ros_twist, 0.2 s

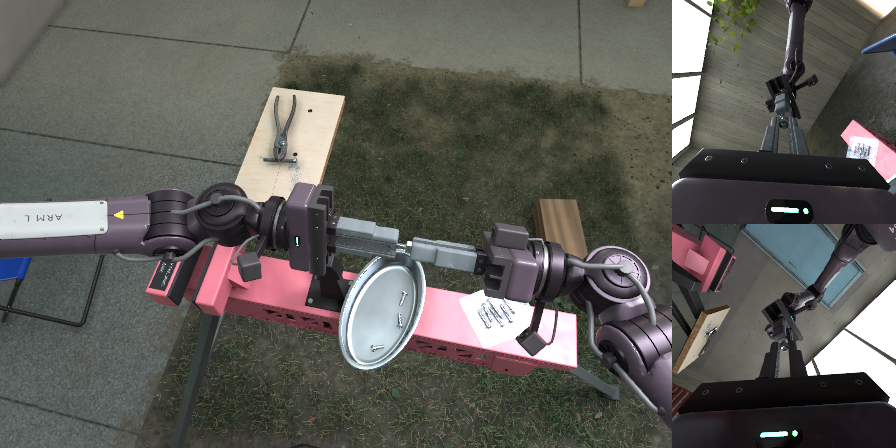R 449 -146 370, 0 100 0, -68 0 73, 12. L 450 -105 369, 0 -100 0, -34 0 -94, 12. Camera 191 -131 878, 47 16 -87, 22 -97 -6

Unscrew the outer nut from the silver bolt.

right_twist: {linear: {x: 0.004, y: -0.002, z: -0.001}, angular: {x: 0.00, y: 0.00, z: 0.00}}
right_gripper: {position: 0.000}
left_twist: {linear: {x: 0.000, y: 0.000, z: 0.000}, angular: {x: 0.00, y: 0.00, z: 0.00}}
left_gripper: {position: 0.000}
